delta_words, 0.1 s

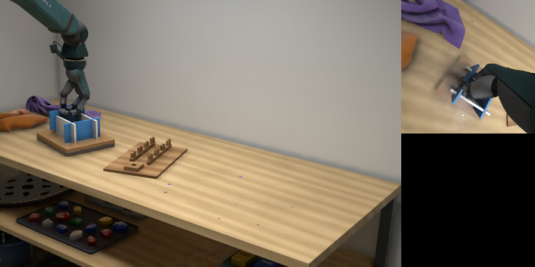R -389 511 1774, -52 78 -35, 66 62 42, 0, tips 40 59 114, 20 43 118, 5 45 116. Base. Camera 602, 1 30 95, 100 -3 0

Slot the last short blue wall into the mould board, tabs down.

R down 10 near 1 tipaway 0t493498503i500501500m500499500 B500500500
